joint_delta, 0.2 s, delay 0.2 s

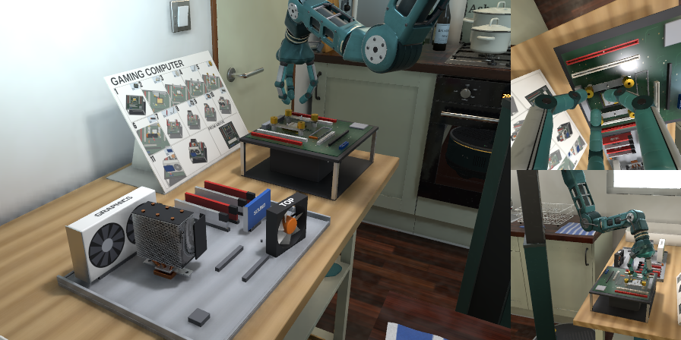R joints 55 20 90 -15 -74 -157, 325 -406 179, 0 0 -100, -19 98 0, 31, tips 0 -24 152, 20 12 153, -20 12 153. Torso joints 824. Base. Camera 431 759 488, 0 -91 -41, -100 0 0

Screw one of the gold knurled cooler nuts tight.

R499516452525542465501t500501500i500500500m500501500 B500500500
